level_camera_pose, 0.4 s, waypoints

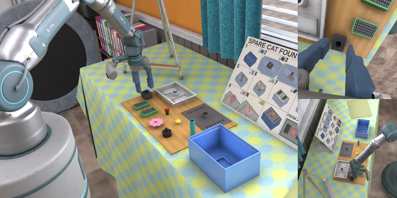R -127 669 1294, -1 100 0, -88 -1 -47, 46. Camera 726, -6 49 87, 99 13 0
R468667574499600500412499453046

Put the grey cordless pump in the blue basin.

R470670574
